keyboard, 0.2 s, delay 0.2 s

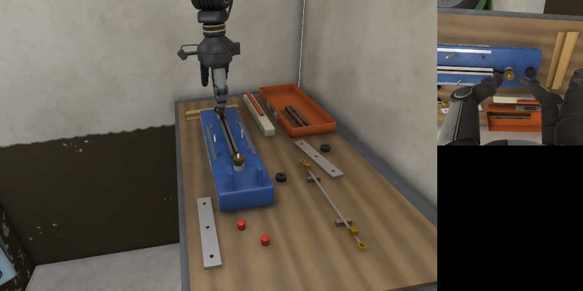R -21 326 827, 0 100 1, -14 -1 99, 28, tips 0 -27 176, 30 122 159, 0 24 178, -30 125 157. Camera 455, -4 50 86, 100 7 0

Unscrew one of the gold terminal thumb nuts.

> d1 f6 w1 e15 x9 thumb 0 5 0 index 0 -1 1 middle 0 -3 1
